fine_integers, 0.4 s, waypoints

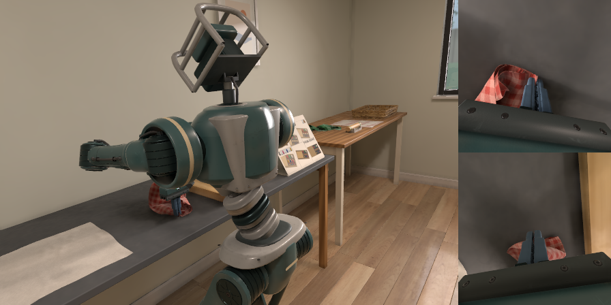R 579 -65 923, 14 0 -99, 0 -100 0, 2. L 372 -5 821, 0 0 -100, -1 100 0, 3. Base. Camera -569 630 1336, 68 -69 -25, -73 -68 -8
57876,-6517,92279,31333,77,2238,210,37228,-541,82080,-187,31399,-18,270,0,0,0

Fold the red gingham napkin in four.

57877,-6514,92282,31332,75,2238,524,37080,-445,82383,-180,31402,106,484,3,-1,1
